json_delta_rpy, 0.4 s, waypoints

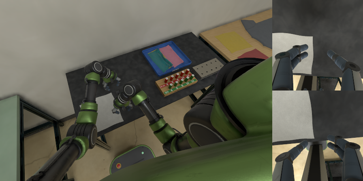R 394 -83 108, 0 0 -100, -2 -100 0, 52, tips 0 -35 146, 12 34 147, -12 34 146. L 591 -86 108, 0 0 -100, -2 -100 0, 51, tips 0 35 145, 12 -34 146, -12 -34 147. Base. Camera 94 -29 861, 45 -22 -86, -43 -90 0

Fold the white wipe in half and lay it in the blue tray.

{"right": {"position": {"x": -4.5, "y": 130.0, "z": -69.4}, "rotation": {"roll": -0.5, "pitch": 0.4, "yaw": 0.9}, "thumb": {"thumb_x": 0.0, "thumb_y": -0.3, "thumb_z": 0.0}, "index": {"index_x": 0.0, "index_y": 0.4, "index_z": 0.0}, "middle": {"middle_x": 0.0, "middle_y": 0.6, "middle_z": 0.1}}, "left": {"position": {"x": 2.6, "y": 134.4, "z": -69.2}, "rotation": {"roll": 1.1, "pitch": 0.2, "yaw": 1.0}, "thumb": {"thumb_x": 0.0, "thumb_y": 0.6, "thumb_z": 0.0}, "index": {"index_x": 0.0, "index_y": -0.7, "index_z": 0.0}, "middle": {"middle_x": 0.0, "middle_y": -0.7, "middle_z": 0.0}}, "base": {"forward": 0.1, "left": -0.1, "turn_left": 0.0}}
